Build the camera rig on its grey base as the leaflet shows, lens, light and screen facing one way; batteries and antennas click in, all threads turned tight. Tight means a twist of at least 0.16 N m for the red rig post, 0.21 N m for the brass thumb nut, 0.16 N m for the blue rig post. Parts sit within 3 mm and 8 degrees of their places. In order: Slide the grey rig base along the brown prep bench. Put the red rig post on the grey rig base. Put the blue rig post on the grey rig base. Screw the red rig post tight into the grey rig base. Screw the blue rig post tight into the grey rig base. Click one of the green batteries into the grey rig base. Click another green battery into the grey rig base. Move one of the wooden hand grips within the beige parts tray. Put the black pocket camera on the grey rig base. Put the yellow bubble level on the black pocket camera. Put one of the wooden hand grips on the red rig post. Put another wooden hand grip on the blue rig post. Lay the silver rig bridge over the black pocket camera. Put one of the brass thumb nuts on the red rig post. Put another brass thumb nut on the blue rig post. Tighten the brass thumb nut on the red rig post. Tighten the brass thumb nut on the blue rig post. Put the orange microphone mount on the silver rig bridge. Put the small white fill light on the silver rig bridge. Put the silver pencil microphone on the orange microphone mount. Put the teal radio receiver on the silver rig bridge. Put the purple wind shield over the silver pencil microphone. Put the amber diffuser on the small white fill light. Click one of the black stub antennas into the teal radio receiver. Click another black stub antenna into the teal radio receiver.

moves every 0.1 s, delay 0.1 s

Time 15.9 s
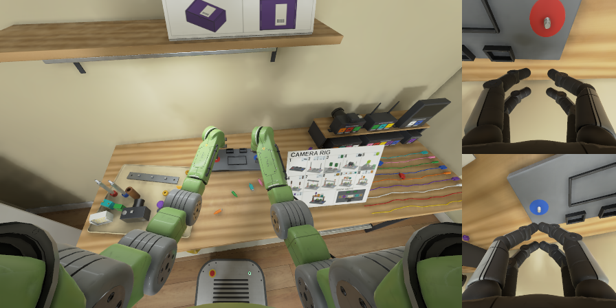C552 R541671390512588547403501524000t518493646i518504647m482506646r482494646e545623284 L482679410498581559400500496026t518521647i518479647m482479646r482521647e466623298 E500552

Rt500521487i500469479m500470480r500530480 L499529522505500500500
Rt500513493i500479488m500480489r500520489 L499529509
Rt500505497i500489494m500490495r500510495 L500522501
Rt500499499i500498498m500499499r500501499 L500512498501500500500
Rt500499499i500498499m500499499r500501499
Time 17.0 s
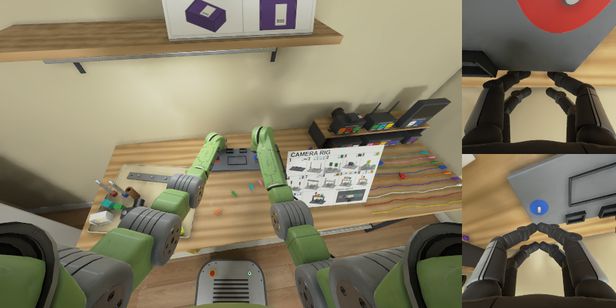C552 R541672390512588547403501524000t518491645i518504646m482507645r482493645e545623284 L482691415498578563400500496026t518521647i518479647m482479646r482521647e467621303 E500552

Ri500497499 L497499487498497500500
L497500482496495500500
Rm500497499 L496503476494494500500t501501500i500501500
Rt500502500 L494507470493493500500
Rr500503499 L494509464491492500500
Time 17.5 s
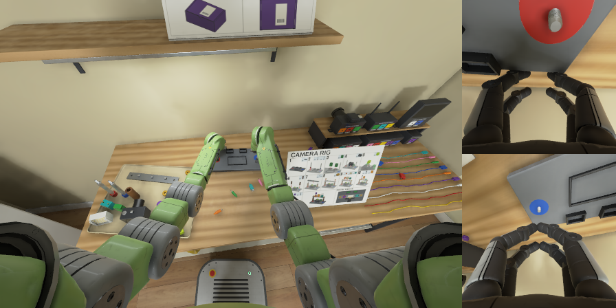C552 R541672389512588546403501524000t518491645i518504646m482507645r482493645e545623283 L480689409494580559401501489027t516521647i518478647m482479646r482521647e466624296 E500552

L494509459490491499500
L494510457490491499500
L495511459490492499500i500504499
L496511463491494499500t503502500
Rt500502499 L497511467492496500500t503503500i500506498
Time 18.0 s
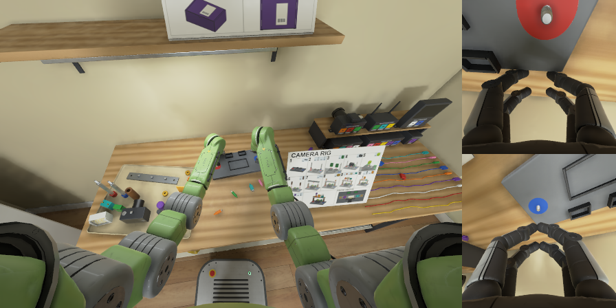C552 R541672389512588547403501524000t518491646i518504646m482507645r482493646e545623282 L477689395488587547404502472028t517519646i518475648m482479646r482521647e466628289 E500552

Ri500496499 L498511472493497500500t503504500i500507498
L499511477494498500500t503505500i500509497
L499511480t503505501
Rt500503499 L499510483495501501500i500510497
Li500510497
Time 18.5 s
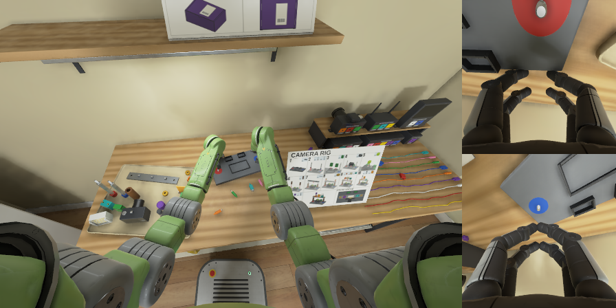C552 R541672389512588546403501524000t518491646i518504646m482507645r482493646e545623283 L476689390486590542406501467028t519520645i518476647m482479646r482521647e465628287 E500552

L500510487t502505502i500511497
Rm500496499r500504499
R497499500501499500500 Li500511497
R484502509502496500500
R470506517502493500500
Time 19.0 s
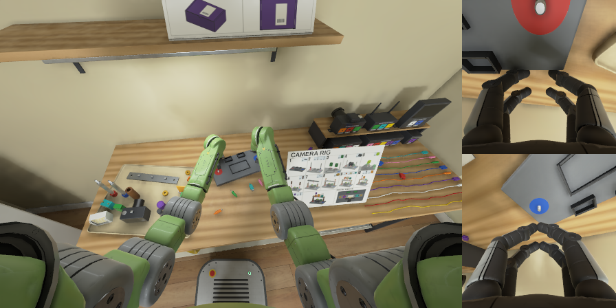C552 R538672391511587548402500521000t518491646i518504647m482507646r482494646e544623285 L476689390486590542406501467029t520523647i518478647m482479646r482521647e465628288 E500552

R464507521503492500500 Lt500502501
R462507522503491500500 Li500510497
R463506521503491500500t500502499 Lt500501501
R464508520504491500500i500497498
R470516516503492500500 Lt499500500i500510498
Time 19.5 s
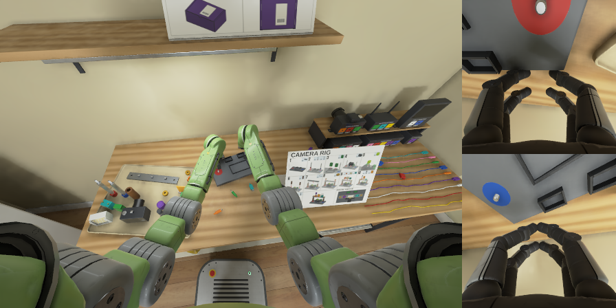C552 R518677404503585553400501506000t518491646i518504646m482507646r482494646e537618296 L477690389487590541406501467029t519523648i518478646m482479646r482521647e465628288 E500552

R478523511502494501500
R488523505 Lt500499500i500511498
R497519500 Lt500499499
R502510495
R503502492501500500500 Lt500499499i500511497
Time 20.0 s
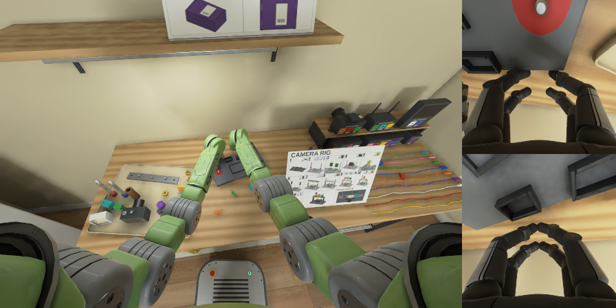C552 R512688407500584554400500500000t518491646i518504646m482507646r482494646e534618300 L477690389487590541406502466028t518523647i518478647m482479646r482521647e465628288 E500552

R503498492 L499509489t500498500
R503499492 L500509487
R503499491 L501509485
R504500488 L501509484
R505500485 L502510482t501498499
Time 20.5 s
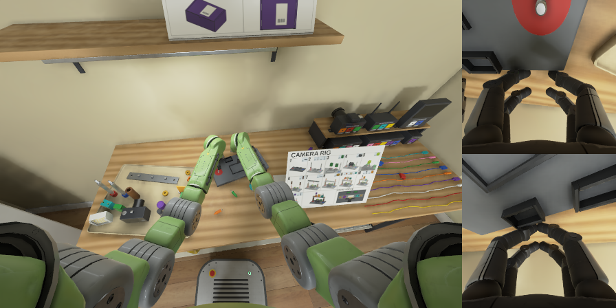C552 R514688404500583555400500500000t517492645i518504646m482507646r482494646e536621295 L477689388487590542406502466027t518522647i518478647m482479646r482521647e466629286 E500552

R506501483t501507497i500489495m500489495r500511495 L503510481
R507503483t501518490i500472482m500473483r500527483e502504494 L503510481i500512496e500509493
R506505485t502527481i500460466m500461467r500539467 L503510482
R505506487t502526480i500459464m500461466r500539466
R504505491t502522483i500462469m500465471r500536471 L502509487t500499500i500511497
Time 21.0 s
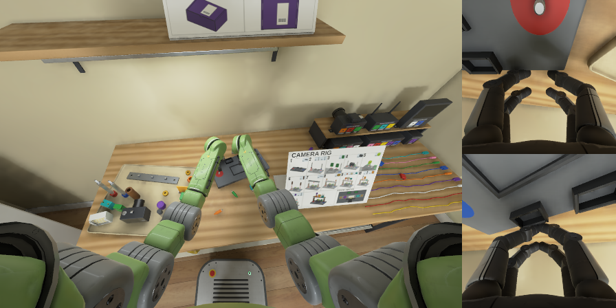C552 R515686400500583556400500500000t516496643i518505646m482504644r482496644e538623290 L478689386487590542406502466025t519521646i518480646m482479646r482521647e466631284 E500552

R501502498t502515489i500470478m500472480r500528480 L500506494
R499496503t502508494i500478486m500481487r500519487 L497500499
R499483504t501502498i500487493m500490494r500510494 L497486500t499500500i500508498
R499469502t501497500i500499499m500500499r500500499 L499470500t500501500i500504499
R500461498t500496501i500502501m500503501r500497501 L501460498t500501500i500497501
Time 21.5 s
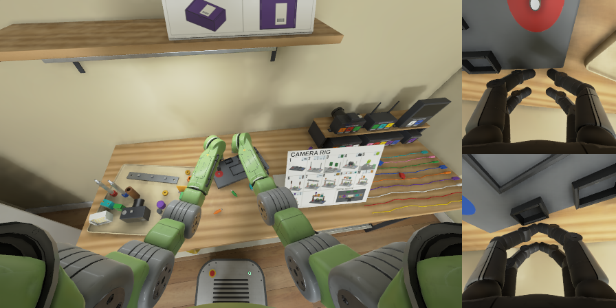C552 R514679402500584555400500500000t518492643i518503645m482506644r482494644e536620293 L477683387486591540405500468016t518520646i518489644m482479646r482521647e465629286 E500552

R502463494 L502463495i500492502
R502477495t500498501 L502477496i500491502
R501492498t500512495i500483490m500483491r500517491 L501492499500500500500
Rt500524487i500467476m500467478r500533477
Rt500529481i500462467m500462469r500538468
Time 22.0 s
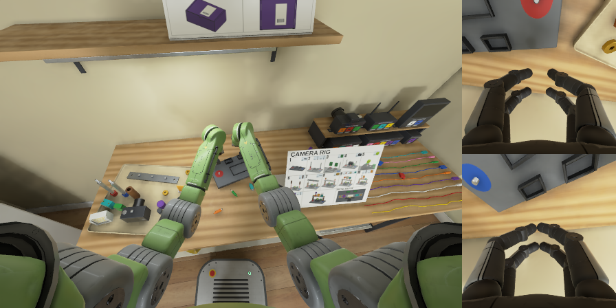C552 R515669401500584555400500500000t518492643i518502644m482505643r482495643e537619292 L477673386486591540405500468025t519521646i518480646m482479646r482521647e465627287 E500552

Rt500521486i500469476m500469477r500531477
Rt501514491i500477484m500478485r500523485 L500499498
Rt501507496i500486492m500487493r500514493
Rt500500499i500496498m500496498r500504498
Rt500495502i500504502m500504502r500496502
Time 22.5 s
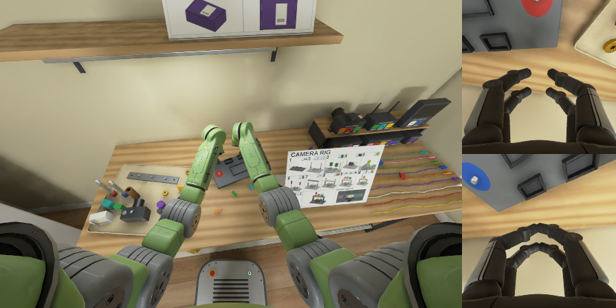C552 R515669401500584555400500500000t518492642i518503644m482506643r482495643e537619292 L477673386486591540405500468025t519521646i518479646m482479646r482521647e465627287 E500552

hold
Rt500497501
Rt500509496i500487493m500487493r500513493
Rt500522488i500470479m500470480r500530480
Rt500530482i500461467m500461469r500539469
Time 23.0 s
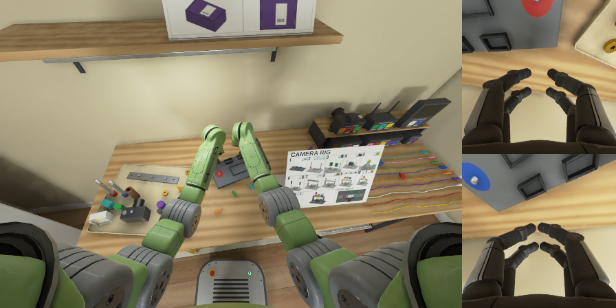C552 R515669401500584555400500500000t518491643i518503644m482506643r482494643e537619292 L477673386486591540405500468025t519521646i518479646m482479646r482521647e465627286 E500552

Rt500523486i500469476m500469477r500531477
Rt500515491i500477484m500477485r500523485
Rt500508495i500485491m500486492r500514492
Rt500501499i500494498m500495498r500505498
Rt500495502i500503502m500504502r500496502
Ri500504502
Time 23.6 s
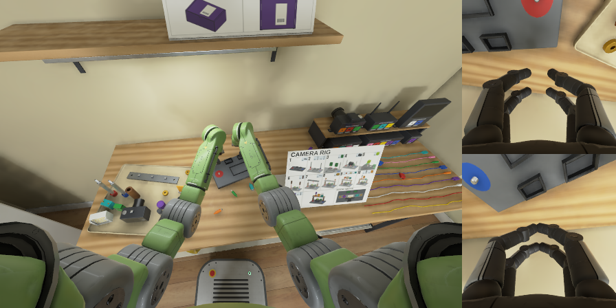C552 R515669401500584555400500500000t518490643i518504645m482507644r482493644e537619292 L477673386486591540405500468025t519521646i518479646m482479646r482521647e465627286 E500552

hold
Rt500508497i500489495m500489495r500511495
Rt500521489i500471481m500471482r500529482
Rt500530481i500461467m500461469r500539469
Rt500525484i500467472m500467474r500533474
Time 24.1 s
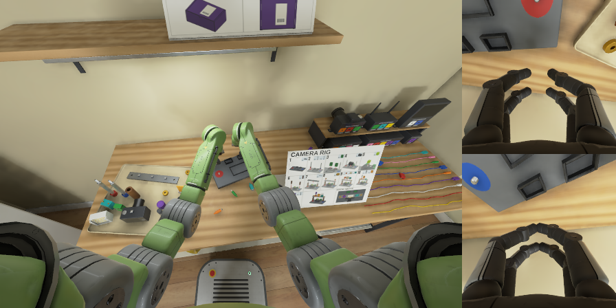C552 R515669401500584555400500500000t518493643i518502644m482505643r482495643e537619292 L477673386486591540405500468025t519521646i518479646m482479646r482521647e465627286 E500552

Rt500518490i500474482m500475483r500525483
Rt501511494i500483489m500484490r500517490
Rt501504498i500492496m500493497r500507497
Rt500497501i500502501m500502501r500498501
Rt500495501i500503502m500503502r500496502
hold
Rt500504497i500492496m500492496r500508496
Rt500519490i500474482m500474483r500526483 L500499499
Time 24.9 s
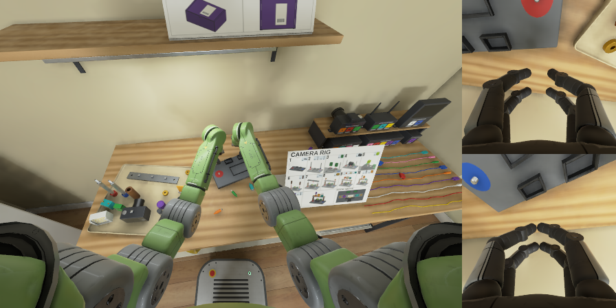C552 R515669401500584555400500500000t518489643i518505645m482507644r482493644e537619292 L477673386486591540405500468025t519521646i518479646m482479646r482521647e465627286 E500552

Rt500529482i500462467m500463469r500538469 L498485501498500497500
Rt500524486i500468474m500468475r500532475 L495464504494501493500
Rt500517490i500475482m500476484r500524484 L492452506492501491500
Rt500510495i500484490m500485492r500515491 L492452506491501491500
Rt500503498i500493496m500494497r500507497 L494461504493501492500
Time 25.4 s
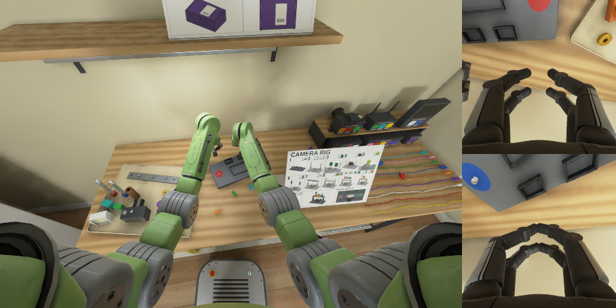C552 R515669401500584555400500500000t518493642i518503643m482505642r482495642e537619292 L475656388498595531405508469025t519521646i518479646m482479646r482521647e463617295 E500552

Rt500496501i500502501m500503502r500498502 L496472503495501494500
Rt500495502i500504502m500504503r500497503 L498483501497501497500
Ri500503502r500497502 L499492499
Rt500506498i500491496m500492496r500508496
Rt500520490i500473482m500473483r500526483
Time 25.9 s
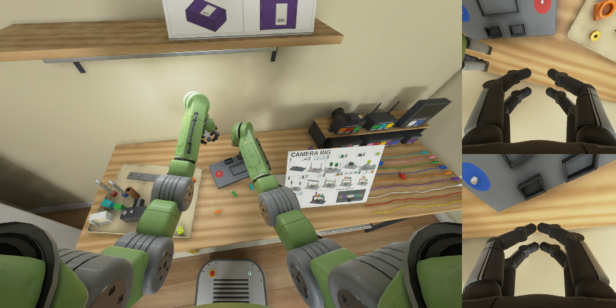C552 R515669401500584555400500500002t518488644i518506645m482509644r482492644e537619292 L474648389503597526406512469025t519521646i518479646m482479646r482521647e461611299 E500552

Rt500530481i500461467m500462469r500538469
Rt500524485i500467474m500468475r500531475
Rt500517490i500475483m500477484r500523484
Rt500510495i500483490m500486492r500514492 L500499499 B500504503
Rt500503499i500493497m500494498r500506498 B498512508
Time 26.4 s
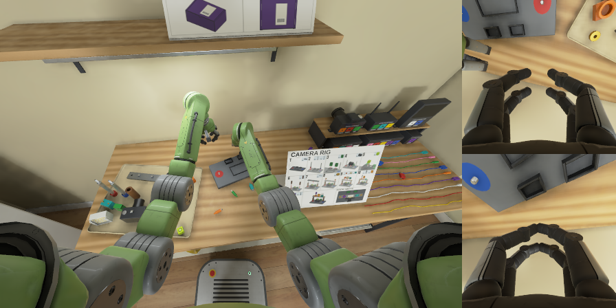C552 R515669401500584555400500500000t518493642i518503643m482505642r482495642e536619292 L473648389503597526406511469025t519521646i518479646m482479646r482521647e461611299 E500552

Rt500496502i500503502m500503503r500497503 B497521515
Rt500495501i500504502m500504502r500497502 L495499498500500499500 B495531522
B493539528
Rt500502499i500496498m500496498r500504498 B492546532
Rt500517492i500477486m500477487r500523487 B491551536
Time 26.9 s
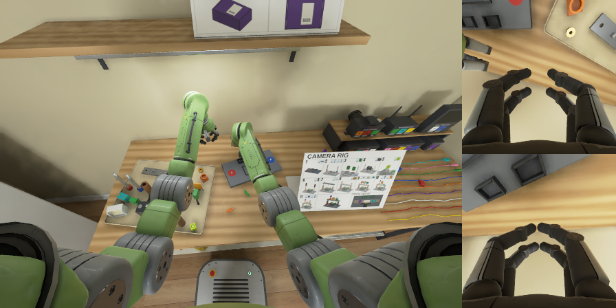C552 R514669401500584555400500500002t518488644i518506645m482509644r482492644e532619292 L473648388503597526406511469025t519521646i518479646m482479646r482521647e456611298 E500552

Rt500528484i500463472m500463474r500537474 B490556540
Rt500527483i500465471m500463472r500536472 B490558541
Rt500520489i500472480m500471481r500528481 B489559542
Rt500512493i500480487m500480488r500520488 B489559542
Rt500506497i500489494m500489495r500511495 B490557541
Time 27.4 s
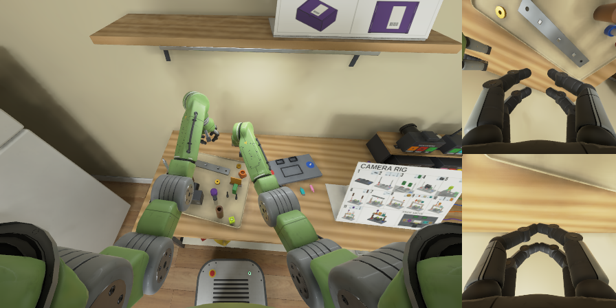C552 R515669401500584555400500500000t518493643i518502643m482505642r482495643e532619291 L474648388504597526406512469025t519521646i518479646m482479646r482521647e457611297 E500552

Rt500499500i500499500m500499500r500501500 B491552538
Rt500496501i500504502m500503502r500497502 B491547534
Rt500496501m500503501r500497501 B493541529
Ri500502501 B495534524
Rt500509496i500487493m500487493r500513493 B496524518
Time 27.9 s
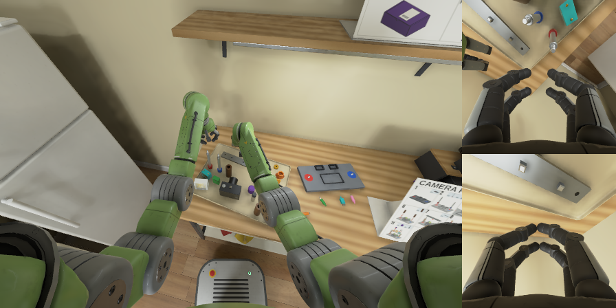C552 R516669401501584555400500501001t518489644i518506645m482508644r482492644e536619292 L475648389504597526406512469025t519521646i518479646m482479646r482521647e461611299 E500552

Rt501522488i500470479m500470480r500530480 B497515511
Rt501529481i500462467m500461469r500538469
Rt500522487i500470477m500469478r500530478
Rt500514492i500478485m500478486r500522486
Rt500507496i500487493m500487493r500513493
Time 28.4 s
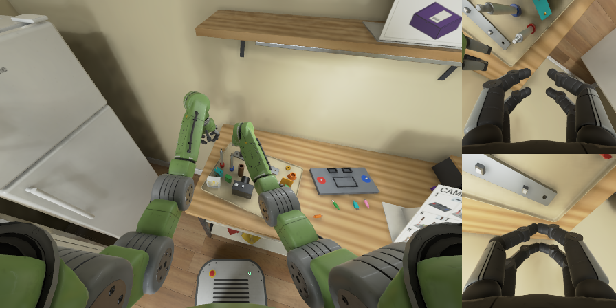C552 R515669401500584555400500501000t518493642i518502643m482505642r482495642e537619292 L474648389503597526406512469025t519521646i518479646m482479646r482521647e461611299 E500552

Rt500500499i500496499m500496499r500504499
Rt500495502i500504502m500504502r500496502
Ri500504502
hold
Rt500512495i500484491m500484491r500517491
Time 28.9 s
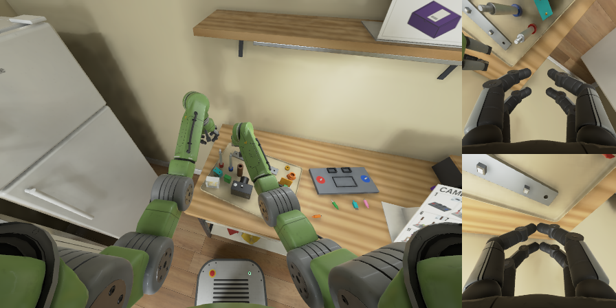C552 R515669401500584555400500500001t518488644i518505645m482508644r482492644e537619292 L474648389504597526406512469025t519521646i518479646m482479646r482521647e462611299 E500552

Rt500525486i500468476m500467477r500533477
Rt500529481i500463468m500462469r500538469
Rt500521487i500471478m500471479r500529479
Rt500513492i500479487m500479487r500521487
Rt500506496i500488494m500488494r500512494
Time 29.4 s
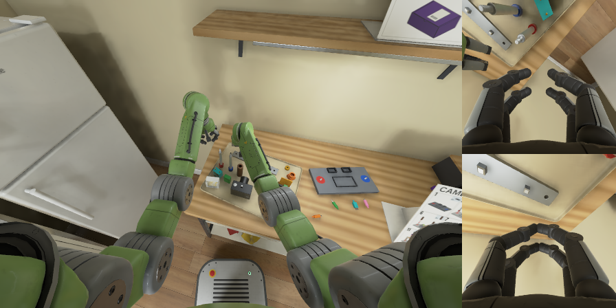C552 R515669401500584555400500500000t518493642i518502643m482505642r482495642e537619292 L474648389504597526406512469025t519521646i518479646m482479646r482521647e461611299 E500552

Rt500500499i500498499m500498499r500503499
Rt500495501i500505502m500504502r500496502
Rt500496502i500505503r500497502
Ri500503502
Rt500513494i500482490m500482490r500518490
